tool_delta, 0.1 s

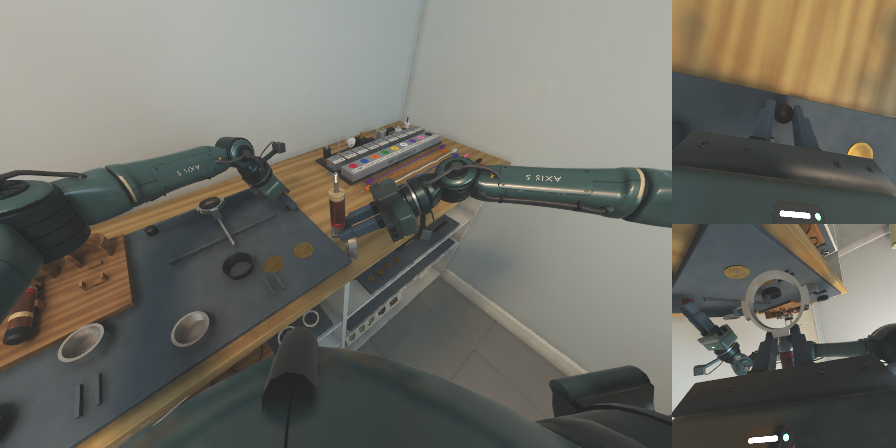R 16 303 296, -89 43 -14, 15 0 -99, 20. L -135 406 507, 38 88 30, 61 0 -79, 25. Base. Camera 455, 0 70 72, 100 0 0

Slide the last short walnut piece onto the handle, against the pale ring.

R499500500500500500480 L513518462500500500475 B500500500
